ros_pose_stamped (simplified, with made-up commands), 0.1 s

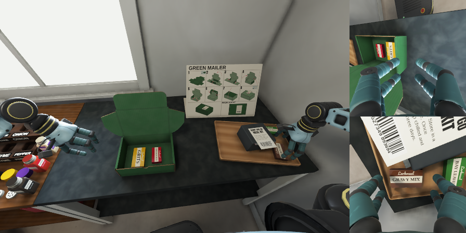R 315 -596 65, 1 0 -100, 89 -46 1, 96, tips 18 -56 131, 19 56 131, -19 56 131, -19 -57 131. L 465 222 161, -7 -42 -90, 16 89 -43, 30, tips 18 23 131, 19 -23 131, -19 -23 131, -19 23 131. Base. Head -15 47. Camera 130 -22 612, 66 -18 -73, -26 -97 0
right_pose: {position: {x: 0.3154, y: -0.5958, z: 0.0655}, orientation: {x: 0.854, y: 0.520, z: 0.002, w: 0.003}}
right_gripper: {position: 0.0965}
right_thumb: {thumb_x: 0.0184, thumb_y: -0.0562, thumb_z: 0.1309}
right_index: {index_x: 0.0186, index_y: 0.0564, index_z: 0.1312}
right_middle: {middle_x: -0.0186, middle_y: 0.0564, middle_z: 0.1314}
right_ring: {ring_x: -0.0186, ring_y: -0.0566, ring_z: 0.1312}
left_pose: {position: {x: 0.4653, y: 0.2220, z: 0.1615}, orientation: {x: -0.086, y: -0.972, z: 0.217, w: 0.019}}
left_gripper: {position: 0.0301}
left_thumb: {thumb_x: 0.0183, thumb_y: 0.0232, thumb_z: 0.1307}
left_index: {index_x: 0.0186, index_y: -0.0232, index_z: 0.1311}
left_middle: {middle_x: -0.0186, middle_y: -0.0231, middle_z: 0.1311}
left_ring: {ring_x: -0.0186, ring_y: 0.0229, ring_z: 0.1309}
base: {forward: 0.0000, left: 0.0000, turn_left: 0.000}
head: {pan: -0.261, tilt: 0.820}

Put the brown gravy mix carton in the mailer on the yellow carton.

right_pose: {position: {x: 0.3144, y: -0.5955, z: 0.0511}, orientation: {x: 0.854, y: 0.520, z: 0.002, w: 0.003}}
right_gripper: {position: 0.0971}
right_thumb: {thumb_x: 0.0184, thumb_y: -0.0565, thumb_z: 0.1308}
right_index: {index_x: 0.0186, index_y: 0.0568, index_z: 0.1311}
right_middle: {middle_x: -0.0186, middle_y: 0.0567, middle_z: 0.1313}
right_ring: {ring_x: -0.0186, ring_y: -0.0569, ring_z: 0.1311}
left_pose: {position: {x: 0.4653, y: 0.2219, z: 0.1614}, orientation: {x: -0.086, y: -0.972, z: 0.218, w: 0.019}}
left_gripper: {position: 0.0307}
left_thumb: {thumb_x: 0.0183, thumb_y: 0.0238, thumb_z: 0.1314}
left_index: {index_x: 0.0186, index_y: -0.0235, index_z: 0.1311}
left_middle: {middle_x: -0.0186, middle_y: -0.0232, middle_z: 0.1309}
left_ring: {ring_x: -0.0186, ring_y: 0.0231, ring_z: 0.1309}
base: {forward: 0.0000, left: -0.0001, turn_left: 0.000}
